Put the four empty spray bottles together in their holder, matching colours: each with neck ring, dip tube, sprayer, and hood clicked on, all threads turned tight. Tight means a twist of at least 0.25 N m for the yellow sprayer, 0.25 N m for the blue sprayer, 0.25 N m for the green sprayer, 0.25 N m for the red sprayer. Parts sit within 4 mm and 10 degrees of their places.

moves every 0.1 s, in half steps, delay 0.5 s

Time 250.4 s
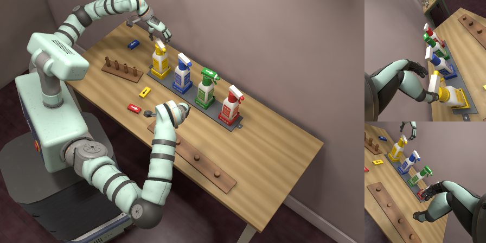C559 R494769415500600500549500587040t512513605i520565606m506566605e470749326 L470782525500600500404500527051t513493605i520429605m505429605e386773550

L478592469499512501500
L479592473499512501500e483572493
L479590473500514500500
L479592473500514500500
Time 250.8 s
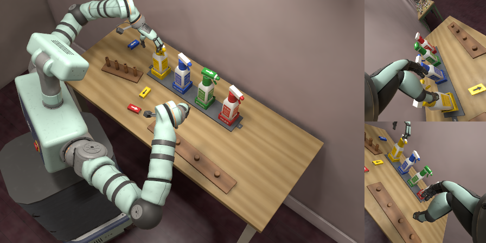C559 R494769415500600500549500587040t512513605i520565606m506566605e470749326 L462785513501600501406500535051t513493605i520429605m505429605e382772551

L480592475500512500500
L481588476500512500500
L483582478500512500500
L487572482500510500500e483556478
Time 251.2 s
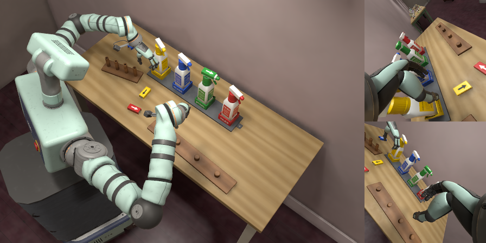C559 R494769415500600500549500587040t512513605i520565606m506566605e470749326 L457805506500600500410500544051t513493605i520429605m505429605e378785551

L491558487500508500500
L493534493
L496512498
hold
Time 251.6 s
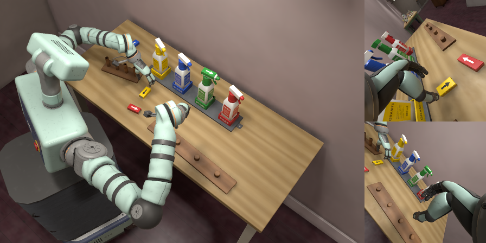C559 R494769415500600500549500587040t512513605i520565606m506566605e470749326 L453826501500600500415500552051t513493605i520429605m505429605e373799548

hold
hold
hold
hold
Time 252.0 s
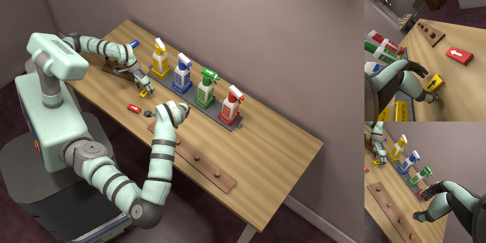C559 R494769415500600500549500587040t512513605i520565606m506566605e470749326 L452837499500600500417500556051t513493605i520429605m505429605e370809544

L500510500t500496500i500504500m500504500
L501522501t500491500i500510500m500509500
L500520500499498499500t500488500i500512500m500512500
L497510500t500489500i500512500m500512500
L497502500500500500500t500490500i500504500m500504500
Lt500496500i500504500m500505500
Lt500499499i500501500m500501500
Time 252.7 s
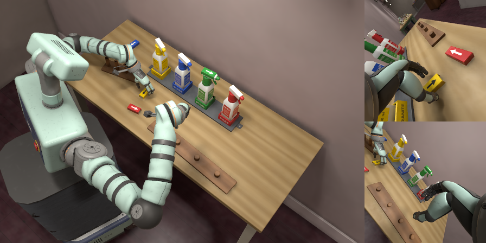C559 R494769415500600500549500587040t512513605i520565606m506566605e470749326 L452838499500600500417500556049t513492605i520430605m505430605e369809544

Lt501495498i500504499m500504499
Lt501490497i499505498m500505498
L499494501t501489497
L499478501500494500500t501488497i499506499m500506498
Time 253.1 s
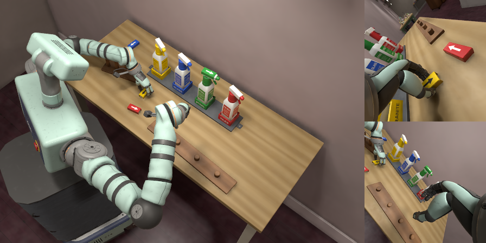C559 R494769415500600500549500587040t512513605i520565606m506566605e470749326 L452841499500600500417500555025t513480605i520443605m505442605e368811543

L500458503500488500500t501489498
L505438509500480500500
L509426516500472500500
L512418519500468500500
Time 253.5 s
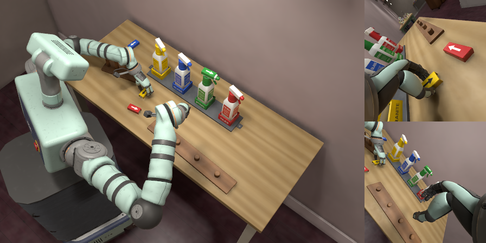C559 R494769415500600500549500587040t512513605i520565606m506566605e470749326 L452841499500600500417500556023t513479604i520444605m506443605e368811543

L513414523500464500500e525448516
L514414525500464500500e526446514
L514414525500464500500e526438514
L514412525500462500500e526434511
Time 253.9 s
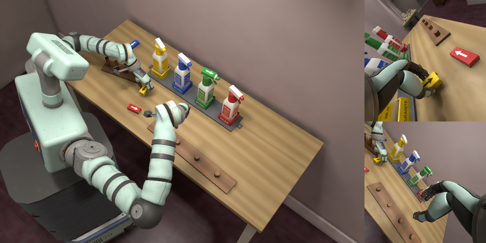C559 R494769415500600500549500587040t512513605i520565606m506566605e470749326 L453833500500600500412500548022t513479604i520444605m506444605e370806545

L514412525500462500500
L514414525500464500500
L516414526500464500500
L519418534501464499500
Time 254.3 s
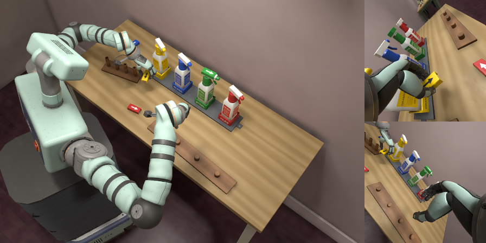C559 R494769415500600500549500587040t512513605i520565606m506566605e470749326 L456815505500600500403500523022t513479604i520444605m506444605e375794549

L525424540501464499500
L533438551500464500500
L535458557500464500500
L528488550501470499500
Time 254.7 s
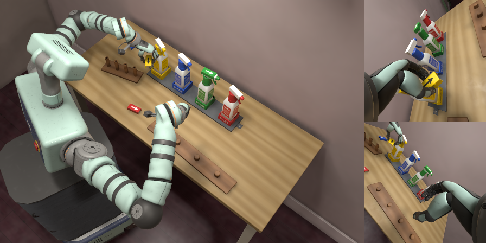C559 R494769415500600500549500587040t512513605i520565606m506566605e470749326 L460797511500600499400500495022t513479604i520444605m506444605e380779551

L521514535501476499500
L509516519501486499500e513518496
Le509514498
L497500500
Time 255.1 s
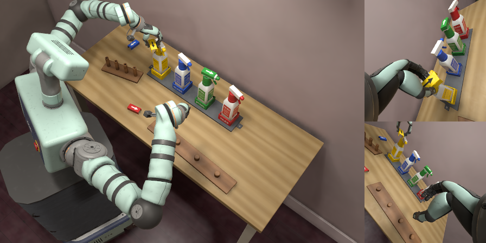C559 R494769415500600500549500587040t512513605i520565606m506566605e470749326 L466781520500600499405499468022t513479604i520444605m506444605e385765550

hold
hold
hold
hold
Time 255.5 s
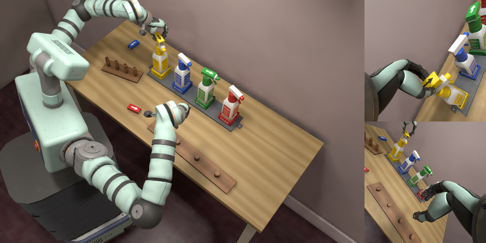C559 R494769415500600500549500587040t512513605i520565606m506566605e470749326 L471781528500600499413500451022t513479604i520444605m506444605e388764549

L500504500499504499500
L500512500496506498500
L499516501496504498500
L497516500
L499514499
